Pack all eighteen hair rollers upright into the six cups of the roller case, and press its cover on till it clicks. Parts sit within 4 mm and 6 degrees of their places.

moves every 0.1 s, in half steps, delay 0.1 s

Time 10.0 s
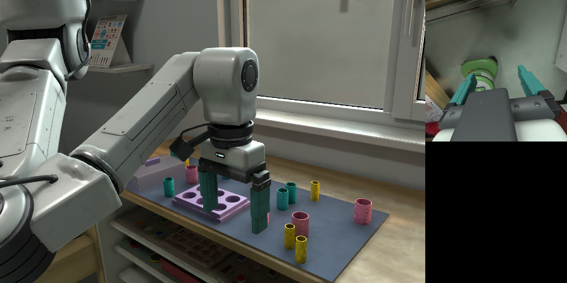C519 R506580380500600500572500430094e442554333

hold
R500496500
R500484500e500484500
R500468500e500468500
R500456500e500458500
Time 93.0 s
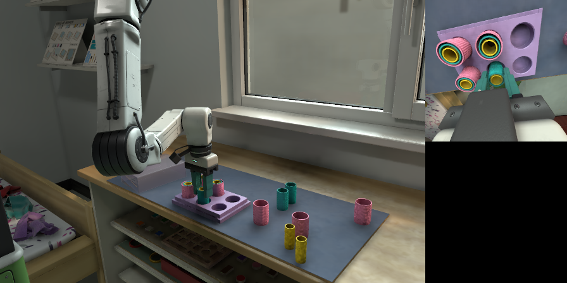C519 R488627500500600500574500433034e451563424

hold
hold
hold
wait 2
R498468499
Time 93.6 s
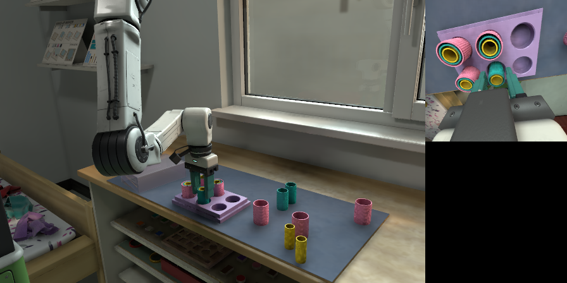C519 R488627500500600500574500433043e451563424

R505440496
R529442482
R555458467500500500515e508496493
R576478456e511496493
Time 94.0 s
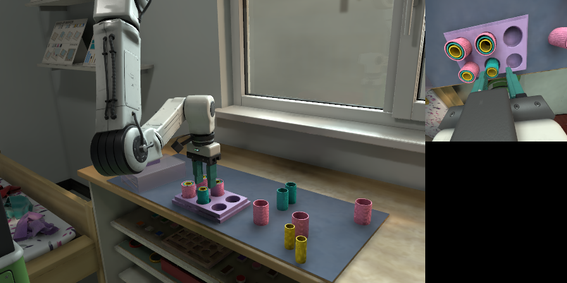C519 R492617498500600500574500433043e451562423

R585492451e513500498
R589500449e514502503
R590500447
R591500446
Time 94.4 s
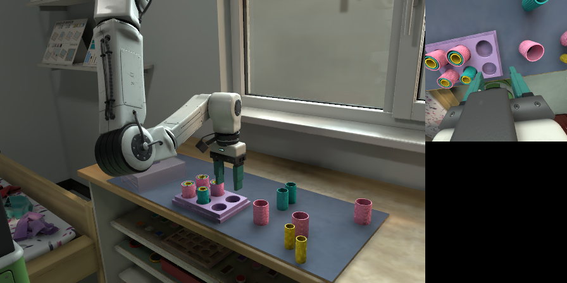C519 R510616487500600500574500433058e454562423

R587500448
R572506458
R552512470e521500503
R527514485
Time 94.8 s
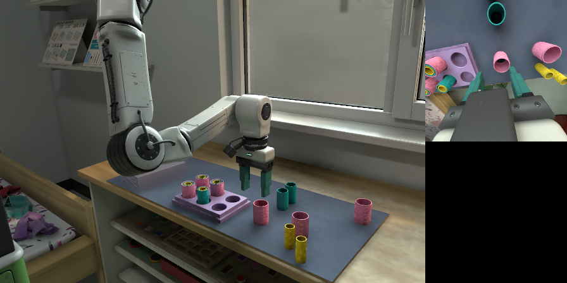C519 R527616477499600500574501433058e458564426

R508512493
hold
R500502500
hold
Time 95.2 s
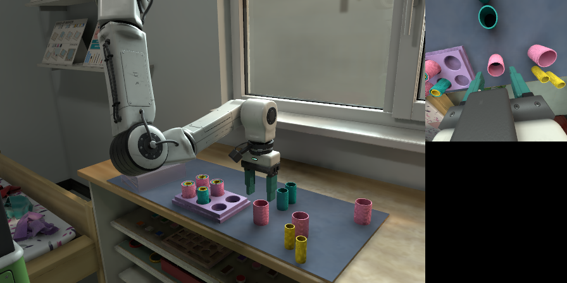C519 R529619476500600500574500433058e460563426

hold
R500526500
R500550500500500500484
R499550502
R499536502
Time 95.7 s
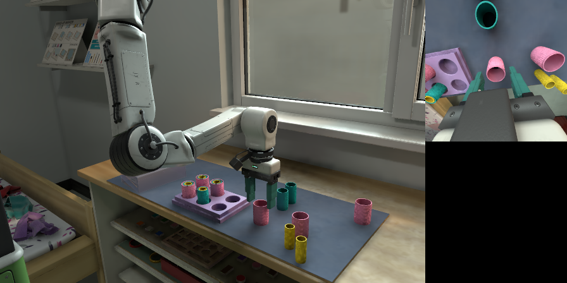C519 R529625476500600500574500433058e460564426

R500518500
hold
hold
R500500500500500500495
